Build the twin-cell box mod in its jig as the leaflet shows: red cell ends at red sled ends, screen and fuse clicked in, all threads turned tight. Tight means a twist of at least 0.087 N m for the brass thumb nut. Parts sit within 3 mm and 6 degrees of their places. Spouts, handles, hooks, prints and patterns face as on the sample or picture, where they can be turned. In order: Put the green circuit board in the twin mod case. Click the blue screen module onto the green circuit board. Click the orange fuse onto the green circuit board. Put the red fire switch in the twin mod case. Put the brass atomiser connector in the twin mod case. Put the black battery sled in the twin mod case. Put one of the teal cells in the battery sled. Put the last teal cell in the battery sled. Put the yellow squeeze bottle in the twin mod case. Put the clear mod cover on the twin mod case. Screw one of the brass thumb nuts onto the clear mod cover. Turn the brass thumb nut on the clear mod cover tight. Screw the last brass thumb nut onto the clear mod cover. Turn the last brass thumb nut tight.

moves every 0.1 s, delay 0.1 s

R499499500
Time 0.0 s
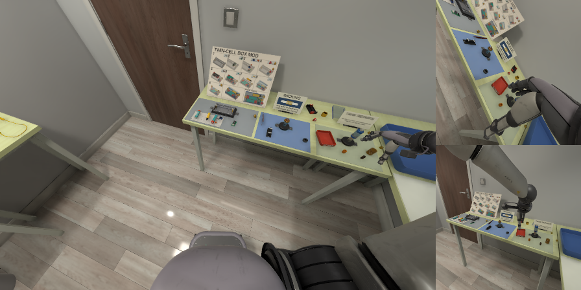C555 R639611323500600500501500600080t513490603i518589604m503590605r489590602e590532260

Rm500499500
Ri498500500m500484499r500491501
Ri496500500m500463488r500464495
Ri496500500m501453468r502446473
Ri497500500m502464463r502456456
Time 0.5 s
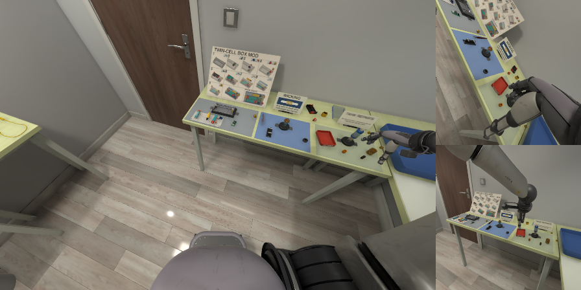C555 R639611323500600500501500600073t513490603i515589604m503563600r489566601e590532260

Rm502483472r502479460
hold
Rm500498494
Rt500501500m500500496r500500497
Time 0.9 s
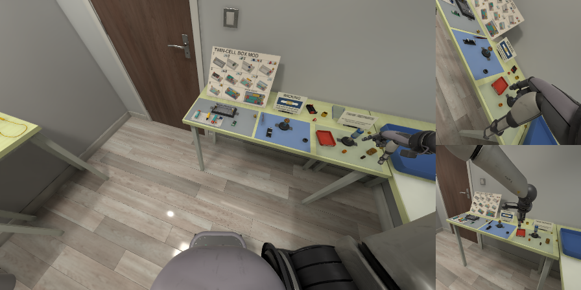C555 R639611323500600500501500600060t513490603i513589604m505536566r491533558e590532260

R493498500500495500500t500508501i500492501
R484496502500488500500t500511498i500489497
R471494504501477500500t500514492i500487491
R460491506501468500500t500513487i500488487
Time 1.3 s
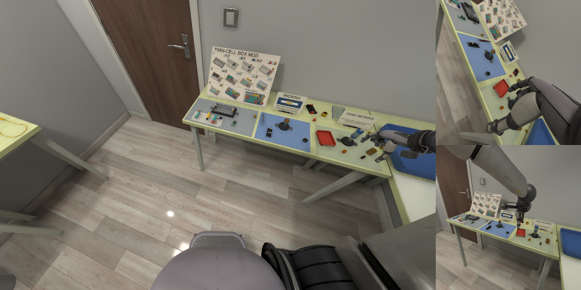C555 R636611323500600500493500600046t513499603i513578603m505537562r491533555e590532260

R453489507501461500500t500510489i500490490
R449489507501459500500t500510493i500490495
R448489508501458500500t501509497i501490498
R448489508500458500500t501511499i501489500
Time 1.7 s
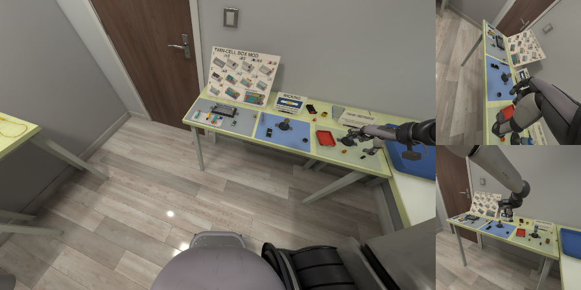C555 R621607326500600501451499587025t513513591i513565592m505537562r491533555e590531258

R448489508500457500500t500503499i500497499e493500516
R448489508500457501500t501510497i502491496m500500498r500501498e491501519
R448489508500457501500t500501500i500498500m499500500r500501500e490501521
R448489508500458501500t500501500i501495499m500500499e489502521
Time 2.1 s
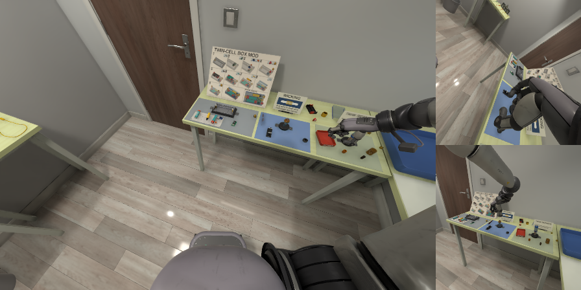C555 R603604329499600501414499551011t514522589i515555589m505537561r491534554e587530262

R449489508500458501500t501509497i502488496m500500498r500500499e486501523
R448489507500458501500t500501500i500499500m500500501r500499500e483501525
R448489507500458501500t501509497i501495498m500500499r500500499e480501526
R448489508500458501500t500496502i498508503m500500502r500500501e477502527
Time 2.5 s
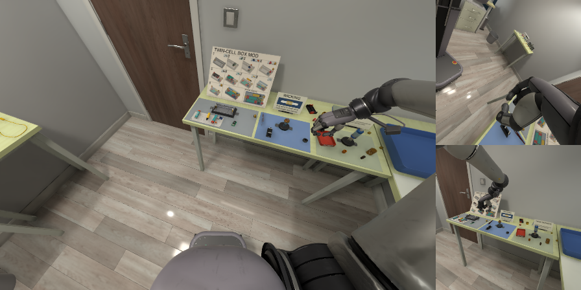C555 R586600331498600500400498503004t514526589i516549589m505536561r491534554e583530270

R448489508500458501500e474502528
R448489508500458501500i499506503
R448489507499458501500
R448489507499458501500
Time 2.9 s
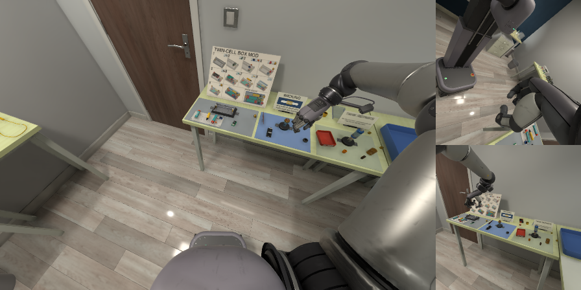C555 R568597334497600499411497454009t514524590i515555591m505536562r491534555e574530279

R448489507499458501500
R448489508499457501500
R448489508500458500500
R448489507499458500500
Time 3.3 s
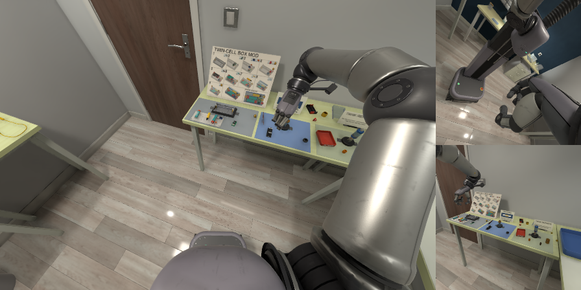C555 R551593337498600496445496417010t514523590i515555592m505536562r491534555e562532288

R453490506500463500500
R461492504499469500500
R474495503500479500500
hold
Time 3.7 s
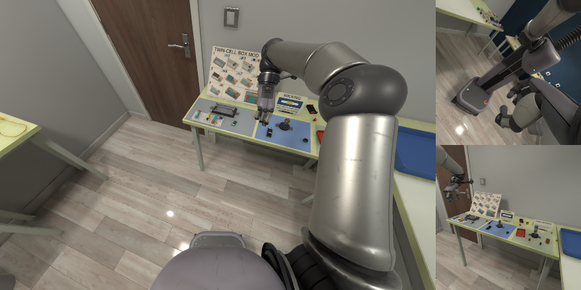C555 R536590339500600495485495401010t514523590i515555592m505536562r491534555e549533293

hold
hold
hold
hold
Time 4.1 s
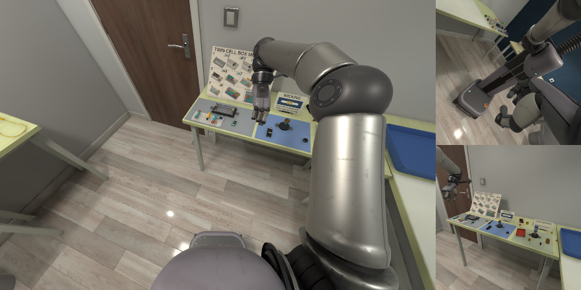C555 R534590339500600495491495401010t514523590i515555592m505536562r491534555e546534294

hold
R499498499
R498498498
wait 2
R499499499
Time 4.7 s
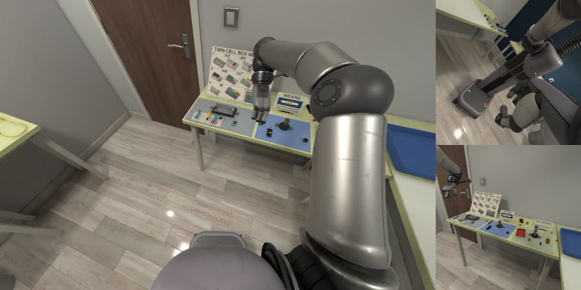C555 R534590339500600495490495401010t514523590i515555592m505536562r491534555e546534294

hold
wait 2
B504504497
B511510493
R498499500 B519517488
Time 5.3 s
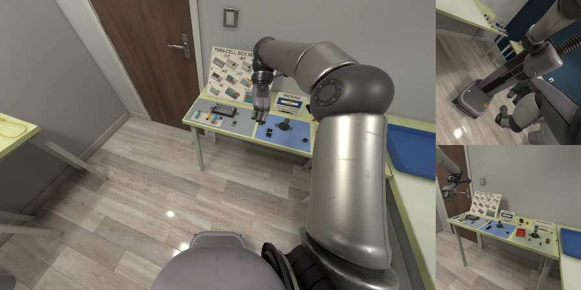C555 R534589339500600495490495401010t514523590i515555592m505536562r491534555e545534295

B526524484
B533530479
B540536475
B545539472
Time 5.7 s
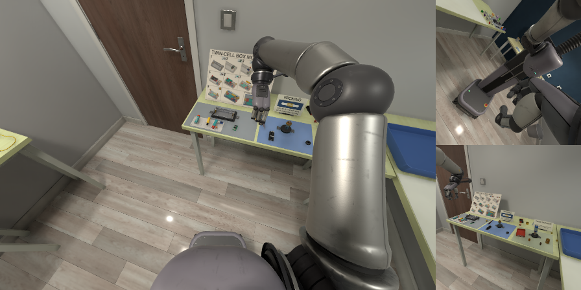C555 R534589339500600495490495401010t514523590i515555592m505536562r491534555e546534293

B549543470
B552545468
B554548466
B554548465
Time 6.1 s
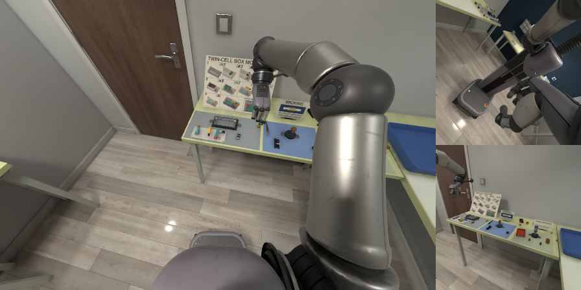C555 R534589339500600495490495401010t514523590i515555592m505536562r491534555e547534292

B554548466
B553546467
B550544468
B546540470
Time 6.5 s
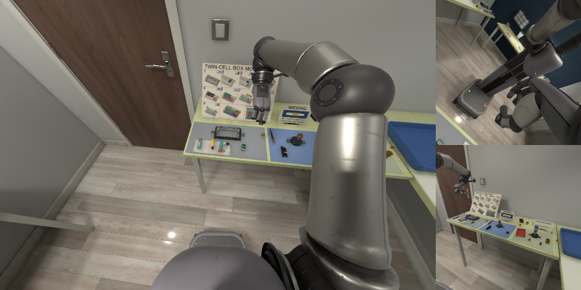C555 R534589339500600495490495401010t514523590i515555592m505536562r491534555e548534292

B541537474
B536532478
B529526482
B522520486
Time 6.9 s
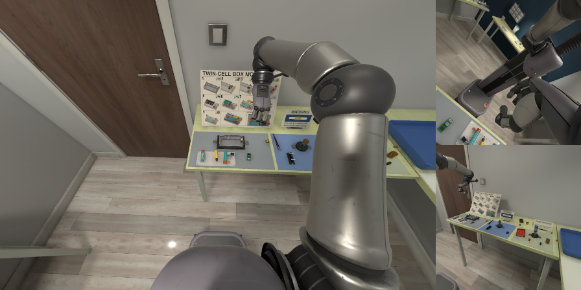C555 R534589339500600495490495401010t514523590i515555592m505536562r491534555e547534292

B515513490
B507507495
hold
hold
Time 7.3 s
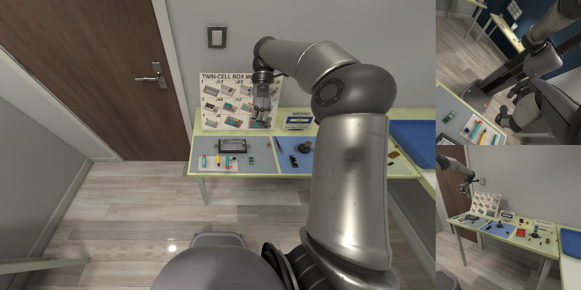C555 R534589339500600495490495401010t514523590i515555592m505536562r491534555e546533293

hold
hold
hold
hold
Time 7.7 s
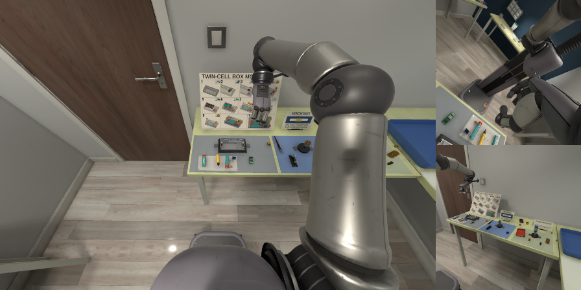C555 R534589339500600495490495401010t514523590i515555592m505536562r491534555e546534294

hold
hold
R499501499
R499506499e500507500
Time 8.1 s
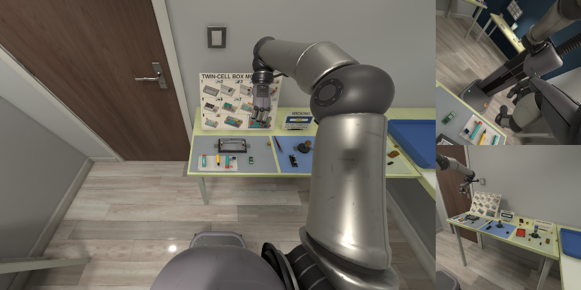C555 R534589339500600495490495401010t514523590i515555592m505536562r491534555e546534294

R499513499e500514500
R499520499e500522500
R499525499e500525500
R499530499e500528501
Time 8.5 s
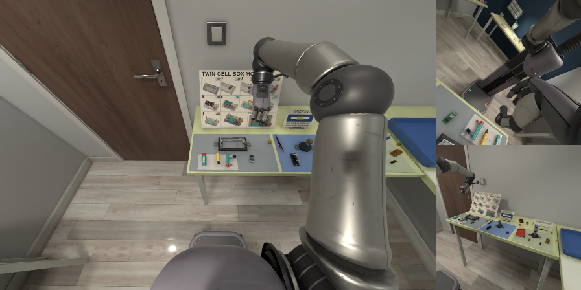C555 R534590339500600495490495401010t514523590i515555592m505536562r491534555e546533294

R499531499e500528501
R499529499e500527501
R499526499e500526500
R499525499e500526500
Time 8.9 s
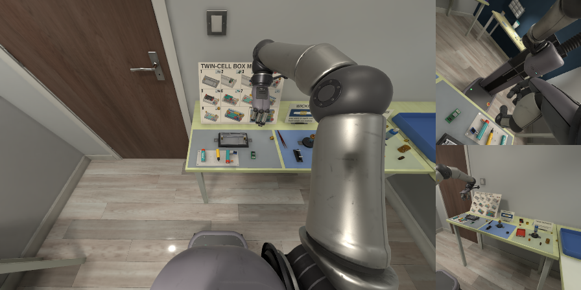C555 R534591339500600495490495401010t514523590i515555592m505536562r491534555e546533294

R499526499e500527500
R499526499e500527500
R499527499e500527500
R500526499e500527500
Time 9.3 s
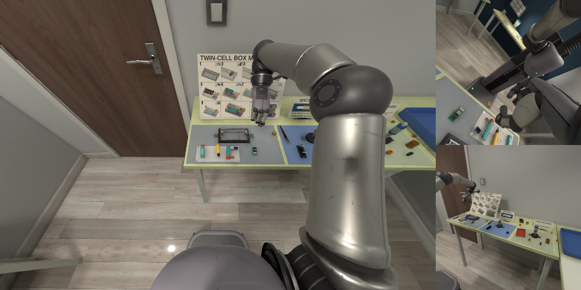C555 R534591339500600495490495401010t514523590i515555592m505536562r491534555e546533294

R500526499e500527500
R499525499e500527500
R499525499e500527500
R499526499e500528500
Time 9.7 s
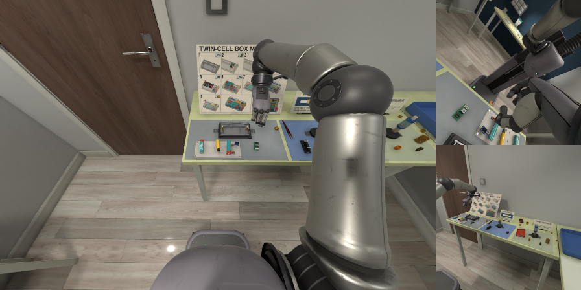C555 R534591339500600495490495401010t514523590i515555592m505536562r491534555e546533294

R499527499e500528500
R499527499e500528500
R499525500e500527500
R499520500e500525500
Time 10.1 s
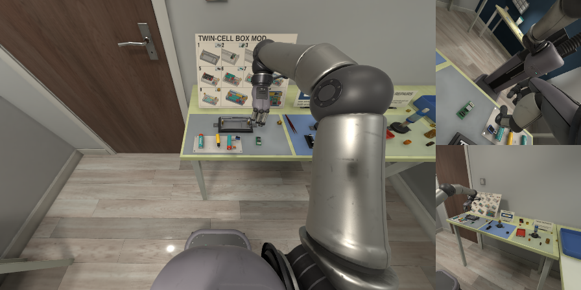C555 R534591339500600495490495401010t514523590i515555592m505536562r491534555e546533294

R499513499e500519499
R499507499
hold
hold
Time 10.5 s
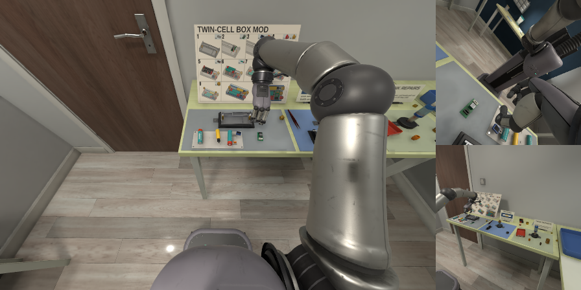C555 R534589339500600495490495401010t514523590i515555592m505536562r491534555e546534294

hold
R501508499
R504518500500501500500
R507532501
R509541502499502500500
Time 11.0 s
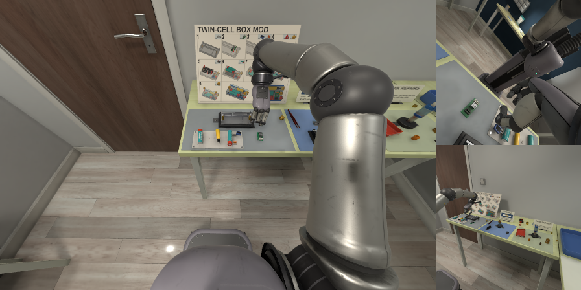C555 R534592339500600495490495401010t514523590i515555592m505536562r491534555e546535295

R508540501499502500500
R507532501
R503518500
hold
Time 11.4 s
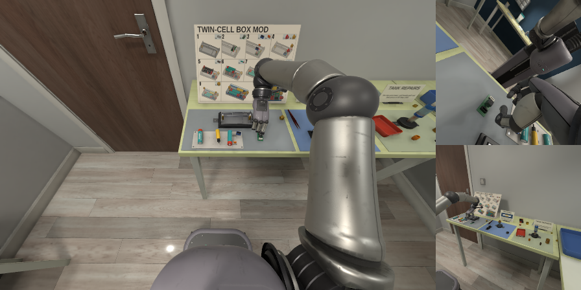C555 R537605340500600494488494401010t514523590i515555592m505536562r491534555e548540297

hold
hold
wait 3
R503503499
R506507498501500501500
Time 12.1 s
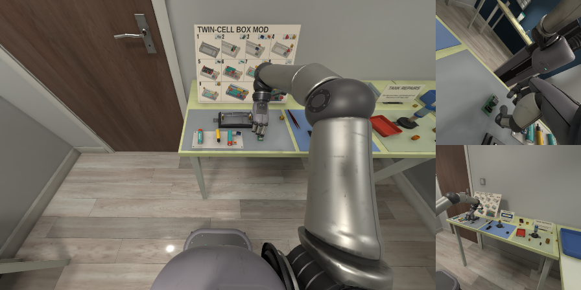C555 R538607340500600494488494401010t514523590i515555592m505536562r491534555e548541298

R507511498
R505512498
R502511499
R500510499
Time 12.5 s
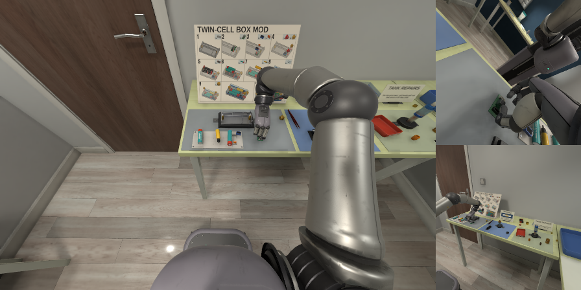C555 R540611340498600495488495401010t514523590i515555592m505536562r491534555e550542298

R500506499
hold
hold
R499501499
Rt500504501i500496500
